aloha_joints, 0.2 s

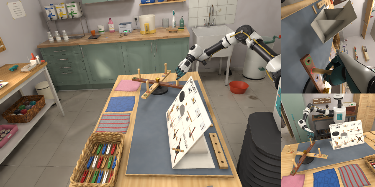R joints -40 131 79 25 47 22, 603 -380 152, 60 0 -80, 2 100 1, 4, tips 15 32 124, 16 58 126, 7 45 63, -11 43 56, -22 42 51. Torso joints 277. Base. Camera 402 832 770, 33 -79 -51, -94 -33 -10
[-0.690, 2.288, 1.374, 0.443, 0.825, 0.382, 0.04, 0.015, 0.032, 0.124, 0.016, 0.058, 0.126, 0.007, 0.045, 0.063, -0.011, 0.043, 0.056, -0.022, 0.042, 0.051, 0.277, 0.000, 0.000, 0.000]

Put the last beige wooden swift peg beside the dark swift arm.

[-0.690, 2.288, 1.374, 0.443, 0.825, 0.382, 0.09, 0.015, 0.028, 0.124, 0.015, 0.062, 0.126, 0.007, 0.045, 0.063, -0.010, 0.043, 0.056, -0.022, 0.042, 0.051, 0.277, 0.000, 0.000, 0.000]
